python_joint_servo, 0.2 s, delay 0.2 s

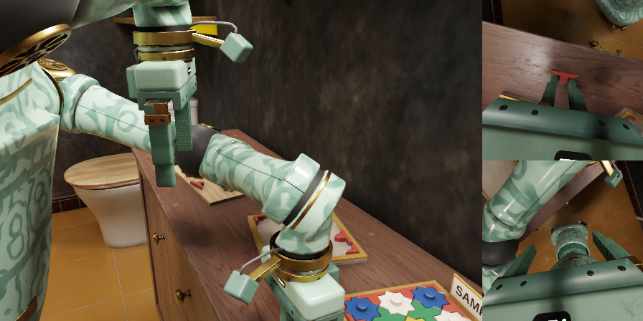R joints 136 13 -89 105 -96 110 -123, 412 3 1000, 0 0 -100, 0 -100 0, 110. L joints 88 -8 -70 63 106 -125 134, 561 -75 775, 0 1 -100, -42 91 1, 22. Torso joints 166. Base. Camera 515 -450 1169, -4 93 -36, 100 4 -3
right.servo_j([2.381, 0.234, -1.548, 1.839, -1.675, 1.914, -2.148])
right.gripper.move(0.110)
left.servo_j([1.528, -0.140, -1.226, 1.098, 1.846, -2.184, 2.341])
left.gripper.move(0.022)
torso.move(0.166)
base.move(0.000, 0.000, 0.000)

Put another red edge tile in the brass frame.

left.servo_j([1.521, -0.141, -1.228, 1.096, 1.833, -2.175, 2.334])
